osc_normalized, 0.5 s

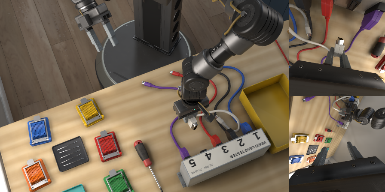R 434 121 326, 37 70 -61, -24 71 67, 64. L 430 436 90, 5 5 -100, 82 -57 1, 19. Camera 974 600 1417, -37 -23 -90, -50 86 -2

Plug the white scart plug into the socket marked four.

[0.000, 0.000, 0.000, 0.000, 0.000, 0.000, -0.16, 0.240, 0.271, -0.154, 0.038, -0.010, -0.037, 1.00]
